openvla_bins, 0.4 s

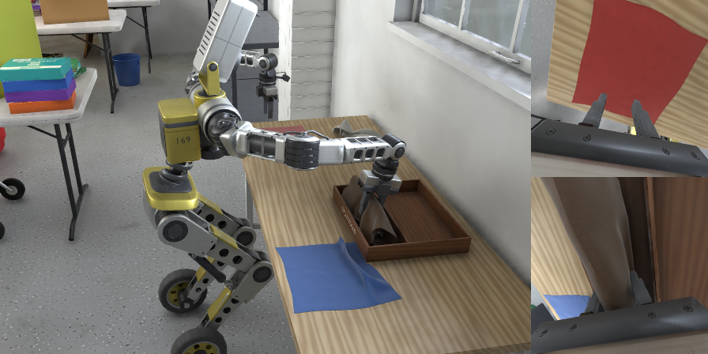R 307 101 1548, -22 88 42, 96 12 24, 35. L 10 -257 2109, 0 88 47, 30 45 -84, 44. Base. Camera 866, 0 -89 -47

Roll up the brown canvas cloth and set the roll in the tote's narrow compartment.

132 127 129 125 122 142 59 128 128 128 128 128 128 102 128 128 128
